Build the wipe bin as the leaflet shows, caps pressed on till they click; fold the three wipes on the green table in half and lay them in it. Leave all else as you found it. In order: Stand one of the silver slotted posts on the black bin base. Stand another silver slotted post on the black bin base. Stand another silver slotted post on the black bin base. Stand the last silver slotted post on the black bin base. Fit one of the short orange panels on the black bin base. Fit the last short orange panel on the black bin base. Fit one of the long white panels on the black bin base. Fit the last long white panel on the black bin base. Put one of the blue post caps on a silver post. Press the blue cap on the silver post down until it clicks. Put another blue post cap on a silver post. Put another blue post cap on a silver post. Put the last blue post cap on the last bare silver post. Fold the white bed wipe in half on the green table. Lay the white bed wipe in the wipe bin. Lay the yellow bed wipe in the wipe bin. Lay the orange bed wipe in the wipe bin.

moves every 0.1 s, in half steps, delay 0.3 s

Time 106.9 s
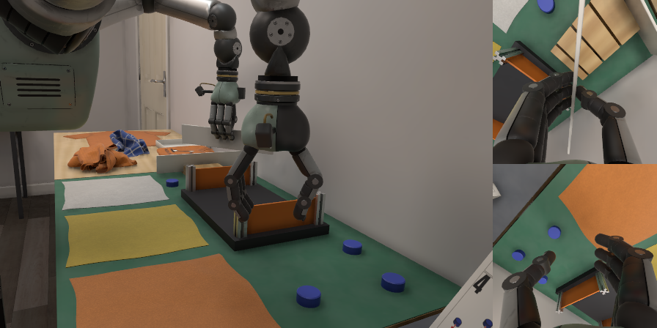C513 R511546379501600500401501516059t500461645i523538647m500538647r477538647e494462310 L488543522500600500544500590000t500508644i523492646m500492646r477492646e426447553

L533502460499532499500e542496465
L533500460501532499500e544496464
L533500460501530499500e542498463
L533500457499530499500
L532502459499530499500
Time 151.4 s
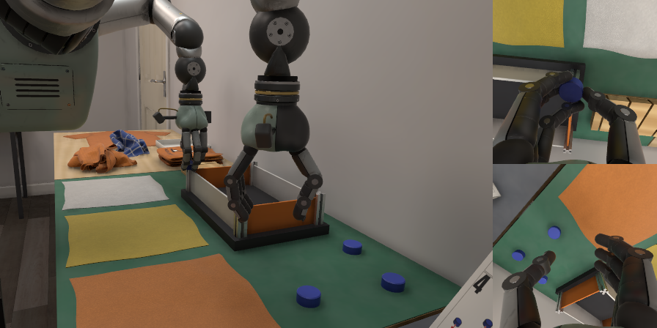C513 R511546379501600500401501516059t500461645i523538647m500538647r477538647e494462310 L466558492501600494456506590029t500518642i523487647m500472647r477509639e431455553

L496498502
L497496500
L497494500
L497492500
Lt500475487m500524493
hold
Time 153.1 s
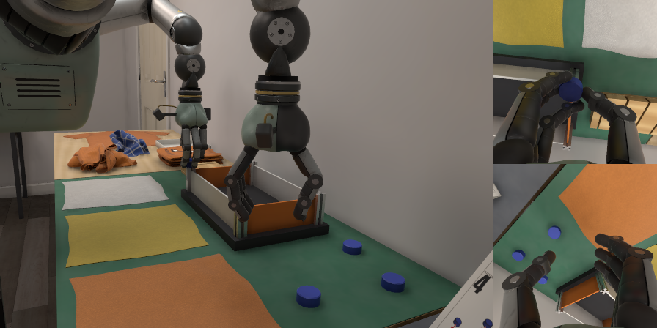C513 R511546379501600500401501516059t500461645i523538647m500538647r477538647e494462310 L466556492501600494456506590029t500518642i523487647m500471647r477509639e430454554

L497498506
L496498507
hold
L495500506
hold
hold
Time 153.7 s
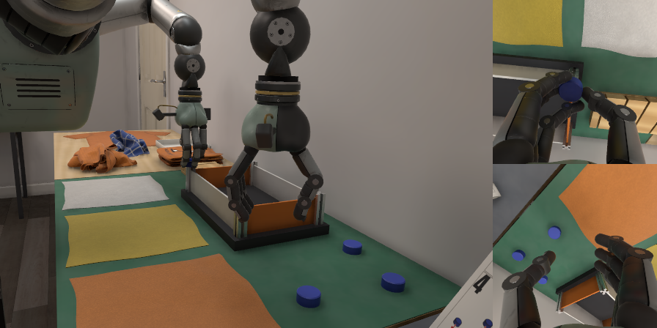C513 R511546379501600500401501516059t500461645i523538647m500538647r477538647e494462310 L466556493501600494456506590029t500518642i523487647m500471647r477509639e429454554

L497502503
L496504502
L496506502
L497506503
L497508503
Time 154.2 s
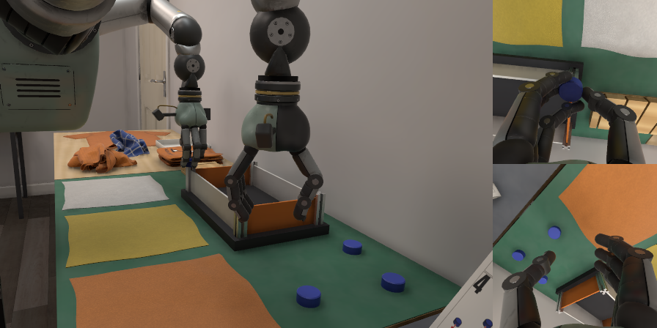C513 R511546379501600500401501516059t500461645i523538647m500538647r477538647e494462310 L466556493501600494456506590029t500518642i523487647m500471647r477509639e429454554

L496510504
L496508504
L496510504
hold
hold
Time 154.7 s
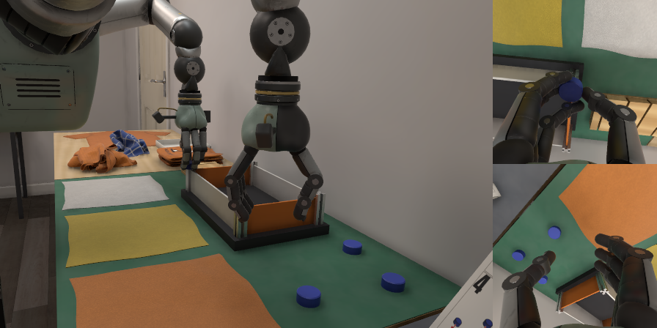C513 R511546379501600500401501516059t500461645i523538647m500538647r477538647e494462310 L466558493502600494456506590029t500518642i523487647m500471647r477509639e430455554

L496512504
L494516503
L494520503
L496522504
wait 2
L496514502
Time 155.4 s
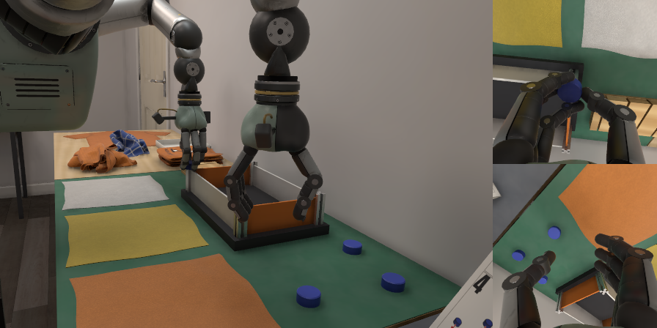C513 R511546379501600500401501516059t500461645i523538647m500538647r477538647e494462310 L466558493502600494456506590029t500516641i523491645m500470647r477509639e430456554

L496508502
L497504500
L497500500
hold
hold
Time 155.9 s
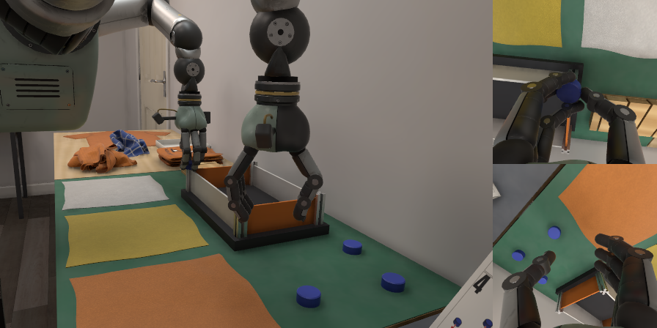C513 R511547379501600500401501516059t500461645i523538647m500538647r477538647e494462310 L466558493502600494456506590029t500515641i523492645m500469647r477509639e430456555

Lt500483492i500511495m500521495
Lt500494498i500503499m500508499
Lt500501500i500499500m500500501
Lm500499500r500499500
Lt500501500i500499500r500498500
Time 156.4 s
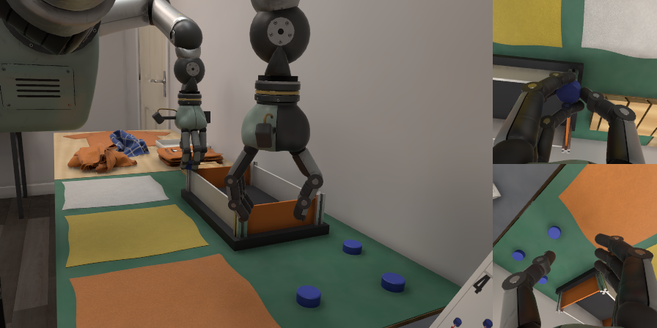C513 R511546379501600500401501516059t500461645i523538647m500538647r477538647e494462310 L466558493501600495456505590029t500515641i523492645m500468647r477509639e430456554

Li500499500
Lt500503500i500497500m500498500r500495501
Lt500510502i500490500m500494500r500484505
Lt500516502i500481500m500490499r500474506
L499500499t500518503i500473500m500487499r500457507
Lt500515502i500471500m500486499r500448506
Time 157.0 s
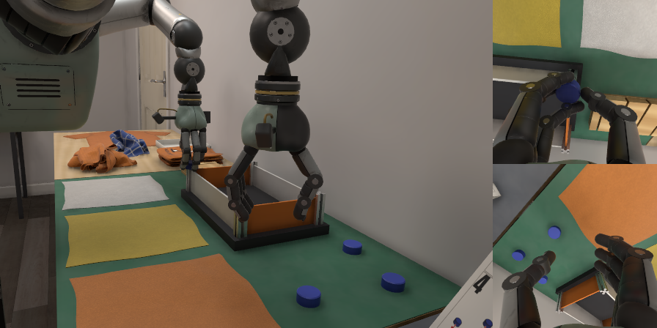C513 R511546379501600500401501516059t500461645i523538647m500538647r477538647e494462310 L466558493501600495456505590035t500517641i523490646m500465647r477509638e430456554

Li500472499m500495500r500451504
L505500486t500504500i500473499m500501500r500451500
Lt500501500i500497501m500505500r500489500
Li500508502m500505500r500510502
Li500512502m500504500r500517503
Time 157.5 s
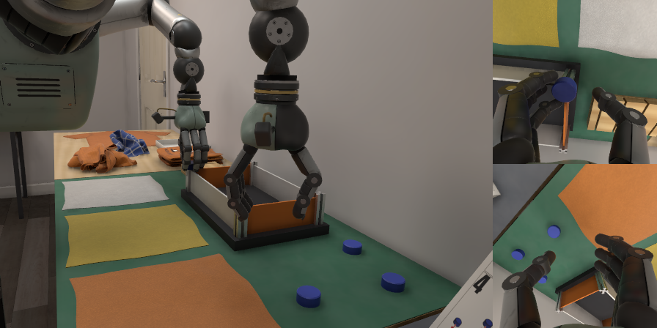C513 R511546379501600500401501516059t500461645i523538647m500538647r477538647e494462310 L465558494501600495456505590070t500537645i523462645m500450646r477464645e430456554

Lm500504500r500513502
hold
Lm500503500
Lm500503500
Lm500504500
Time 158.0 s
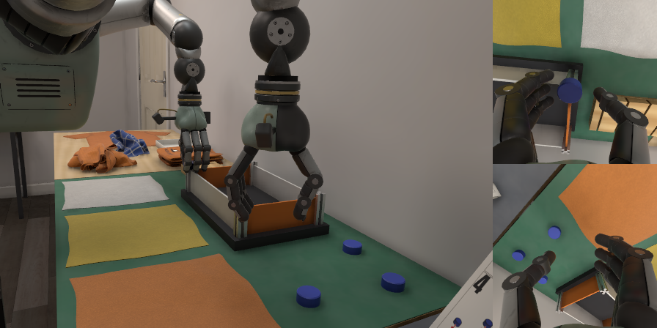C513 R511546379501600500401501516059t500461645i523538647m500538647r477538647e494462310 L466558493501600495456505590064t500538644i523462646m500456646r477461646e431456554

hold
Lm500503500
Lm500503500
Lm500503500
L497498500
L497492500
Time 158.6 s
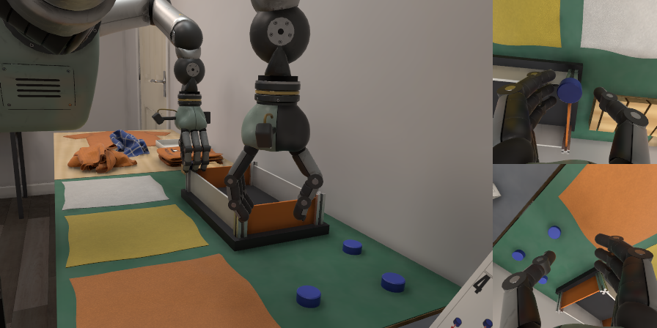C513 R511546379501600500401501516059t500461645i523538647m500538647r477538647e494462310 L466558493501600495456505590059t500538645i523464646m500462646r477464647e431456554

L499486499
L501476496503500500500
L502470491504500501500e512470481
L502476491506500503500e517474478
L503486494507500501500
L500494497
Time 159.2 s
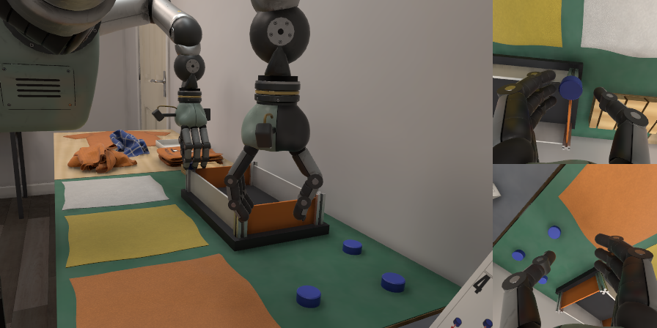C513 R511546379501600500401501516059t500461645i523538647m500538647r477538647e494462310 L466556493501600496456504590057t500538645i523464646m500464646r477464647e431454553

hold
hold
Lt500497500i500503500m500503500r500504500
Lt500495500i500505500m500505500r500505500
Lr500505500
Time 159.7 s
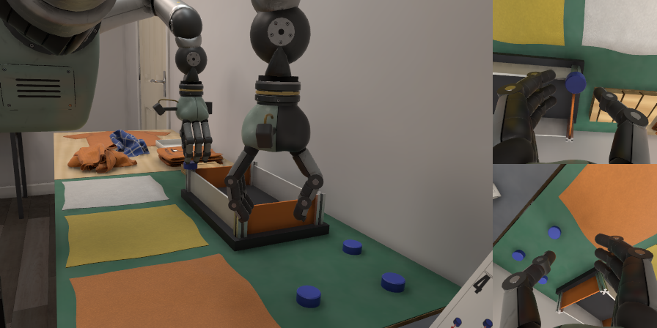C513 R511546379501600500401501516059t500461645i523538647m500538647r477538647e494462310 L467552491500600500456500590057t500538645i523464646m500464646r477464647e434450549

Lt500495500i500505500m500505500r500505500
Lt500496500i500505500m500505500r500505500
Lt500495500i500505500m500505500r500505500
Lt500496500i500505500m500505500r500505500
Lt500495500i500505500m500505500r500505500
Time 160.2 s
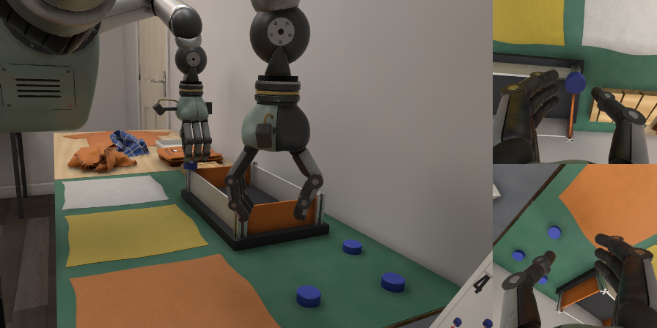C513 R511546379501600500401501516059t500461645i523538647m500538647r477538647e494462310 L467552491500600500456500590048t500534645i523468646m500468646r477469647e434450549

Lt500496500i500505500m500505500r500505500
Lt500495500i500505500m500505500r500505500
Lt500496500i500505500m500505500r500505500
Lt500496500i500505500m500505500r500505500
Lt500496500i500505500m500505500r500505500
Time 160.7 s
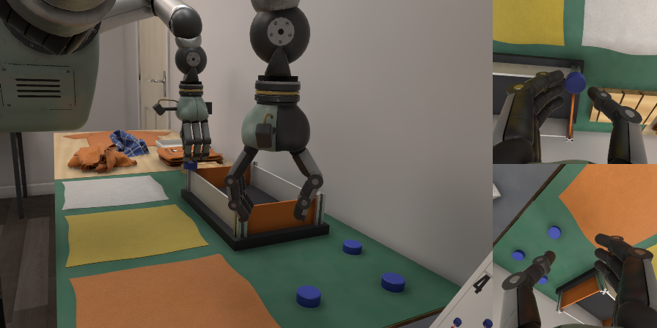C513 R511546379501600500401501516059t500461645i523538647m500538647r477538647e494462310 L467552491500600500456500590035t500528645i523476646m500476646r477477647e434450549

Lt500496500i500505500m500505500r500505500
Lt500496500i500505500m500505500r500505500
Lt500496500i500505500m500505500r500505500
Lt500496500i500505500m500505500r500505500
Lt500496500i500505500m500505500r500506500
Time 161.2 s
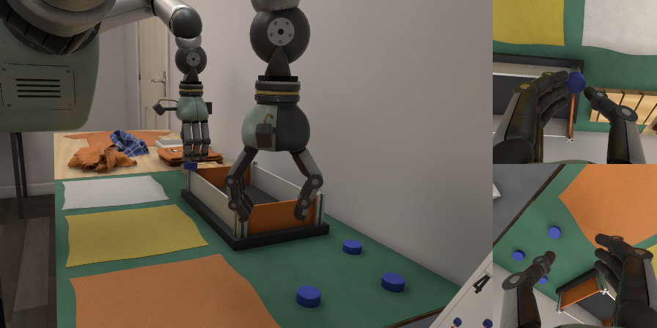C513 R511546379501600500401501516059t500461645i523538647m500538647r477538647e494462310 L467552491500600500456500590022t500522645i523483646m500483646r477484647e434450549

Lt500496500i500505500m500505500r500506500
Lt500496500i500505500m500505500r500506500
Lt500496500i500505500m500505500
Lt500496501i500505500m500505500
Lt500496501
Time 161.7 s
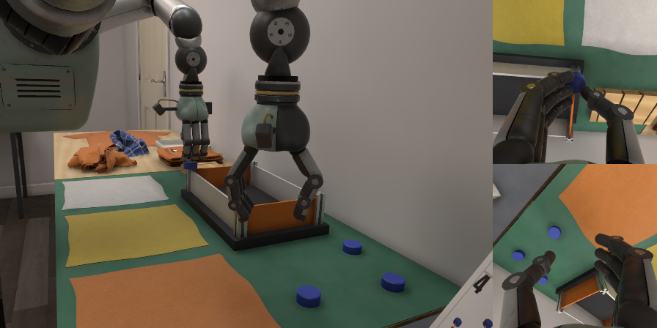C513 R511546379501600500401501516059t500461645i523538647m500538647r477538647e494462310 L467552491500600500456500590010t500517645i523490647m500490647r477491647e434450549

Lt500495500i500502500m500502500r500501500
Lt500494500
Lt500496500
Lt500491496i500504498m500505498r500505498
Lt500496498i500502499m500503499r500502499
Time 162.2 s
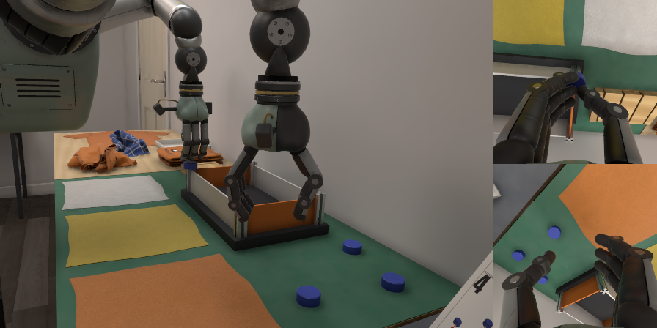C513 R511546379501600500401501516059t500461645i523538647m500538647r477538647e494462310 L467552491500600500456500590000t500512645i523496647m500495647r477495647e434450549

hold
hold
L497502500
L497506500
L497508500
L499506501
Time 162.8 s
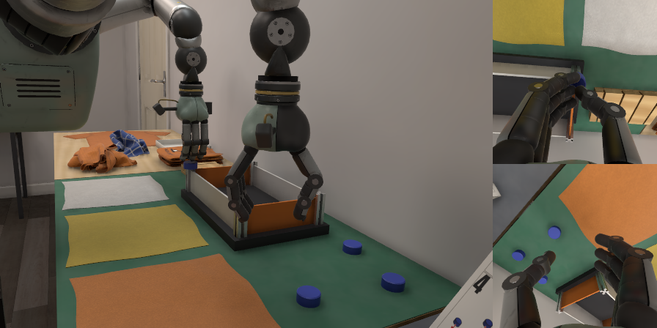C513 R511546379501600500401501516059t500461645i523538647m500538647r477538647e494462310 L467552491500600500456500590000t500508645i523498646m500494647r477498646e434450549

L499506501t500492496i500502499m500506498r500502499
Lt500481489i500508496m500512494r500509495
Lt500471481i500514492m500518491r500514492
Lt500471481i500513493m500518491r500513493
Lt500474482i500507496r500507496
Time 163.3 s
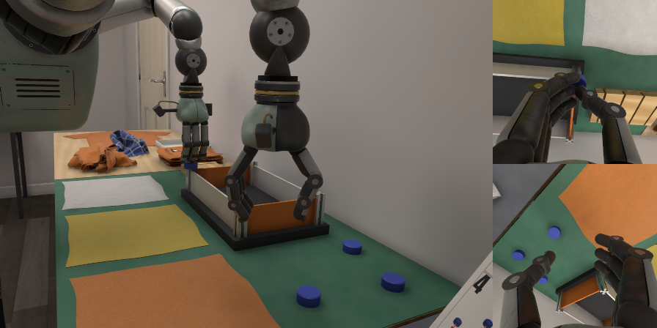C513 R511546379501600500401501516059t500461645i523538647m500538647r477538647e494462310 L467553491500600500456500590000t500508645i523498646m500495647r477498646e434450549

Lt500477484i500502499r500502499
L496508502m500522490
L497512500
L497514500
L496516502t500483488i500497502m500519493r500497502
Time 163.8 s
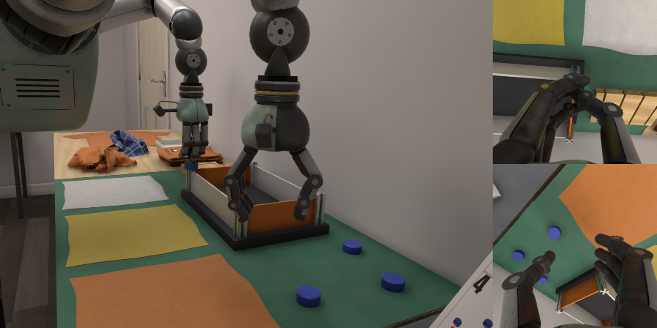C513 R511546379501600500401501516059t500461645i523538647m500538647r477538647e494462310 L467553491500600500456500590000t500501641i523512638m500491647r477512638e434450550

L496518502t500489492i500495503m500515495r500494503
Lt500495496i500492505m500511497r500492505
Lt500501499i500491505m500507499r500491505
Lt500506501i500490505m500502501r500491505
Lt500499499i500496502m500504501r500496502
Lt500486492i500504497m500510497r500505497
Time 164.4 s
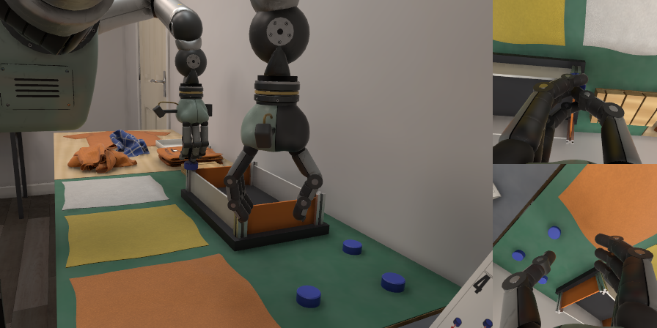C513 R511546379501600500401501516059t500461645i523538647m500538647r477538647e494462310 L467554491501600500456501590000t500504642i523507641m500492645r477507641e434451550

L497516503t500474484i500510494m500516494r500512493
L496520504t500473483i500511494m500517493r500512493
L493524505t500475484i500507496r500507496
L493528505t500477485i500503499r500502499
hold
